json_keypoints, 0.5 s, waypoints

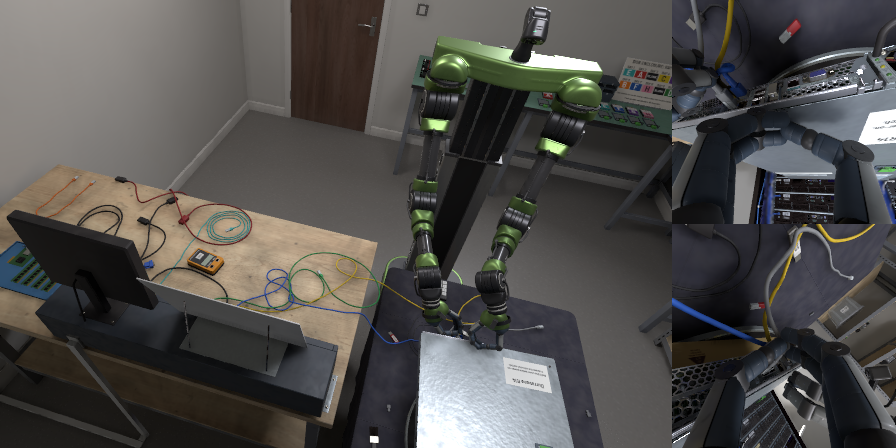R 663 10 914, 5 78 -62, -74 44 50, 0, tips 0 -5 145, 12 5 147, -12 7 146. L 724 78 942, 44 -17 -88, 38 92 1, 0, tips 0 5 129, 12 -3 128, -12 -3 130. Base. Camera 1466 -332 2107, -70 -11 -70, -24 97 8
{"right": {"points": [657.6, -84.1, 988.7, 670.5, 5.5, 909.2, 655.6, 14.3, 919.3], "thumb": [0.0, -5.3, 144.8], "index": [11.5, 5.0, 146.8], "middle": [-11.5, 7.2, 146.3]}, "left": {"points": [671.8, 98.9, 1047.6, 727.9, 87.7, 941.7, 720.2, 69.3, 941.4], "thumb": [0.0, 5.5, 128.6], "index": [11.5, -3.3, 127.5], "middle": [-11.5, -3.1, 130.3]}, "base": [0.0, 0.0, 0.000]}

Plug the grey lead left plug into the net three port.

{"right": {"points": [656.0, -84.5, 988.9, 670.3, 5.5, 910.2, 655.4, 14.3, 920.1], "thumb": [0.0, 13.7, 133.8], "index": [11.5, -13.4, 137.0], "middle": [-11.5, -10.9, 137.6]}, "left": {"points": [671.9, 101.6, 1037.7, 726.9, 91.1, 931.1, 719.3, 72.6, 930.9], "thumb": [0.0, 6.1, 127.7], "index": [11.5, -2.6, 129.9], "middle": [-11.5, -2.2, 129.6]}, "base": [0.1, 0.0, 0.000]}
